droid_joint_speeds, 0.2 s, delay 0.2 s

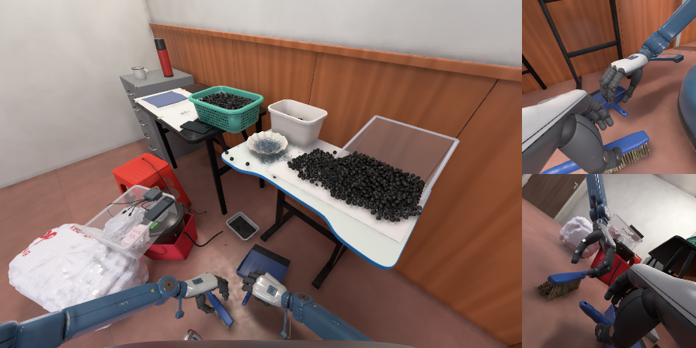R joints 6 20 -52 68 -37 20 47, 509 44 86, 30 45 -84, 40 75 53, 55, tips 21 29 176, 30 105 178, 6 106 178, -18 106 173, -39 109 155. L joints 20 48 -74 82 -63 19 122, 458 199 107, -22 -32 -92, -71 70 -8, 52, tips 22 -33 176, 30 -104 177, 6 -107 177, -18 -106 173, -39 -109 155. Torso joints 36. Head 0 40. Camera 139 1 1159, 76 0 -65, 0 -100 0

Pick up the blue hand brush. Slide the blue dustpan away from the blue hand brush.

[0.01, -0.08, 0.04, -0.14, 0.01, 0.07, -0.07, 0.59, 0.000, 0.000, 0.000, 0.000, 0.000, 0.000, 0.000, 0.000, 0.000, 0.000, 0.000, 0.000, 0.000, 0.000, 0.000, -0.11, -0.16, 0.17, -0.27, 0.14, 0.15, -0.29, 0.60, -0.003, 0.013, 0.001, 0.000, -0.007, 0.005, 0.000, 0.002, 0.005, 0.000, 0.000, 0.000, 0.000, 0.000, 0.000, 0.001, 0.00, 0.00]
